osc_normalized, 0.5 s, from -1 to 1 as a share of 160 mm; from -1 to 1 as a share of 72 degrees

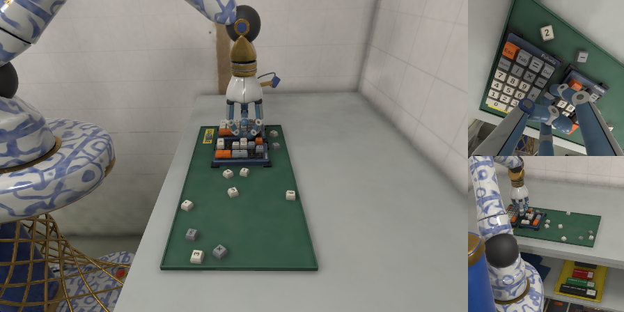R 555 133 43, 0 -1 -100, 0 -100 1, 21, tips 0 27 102, 13 8 149, -11 6 148. Base. Camera 554 -497 372, -4 84 -54, 100 3 -3

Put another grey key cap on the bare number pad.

[0.001, -0.001, 0.134, 0.000, 0.000, 0.000, 0.92, 0.000, 0.000, 0.000, 0.000, 0.000, 0.000, 0.000, 0.000, 0.000, 0.000, 0.000, 0.000]
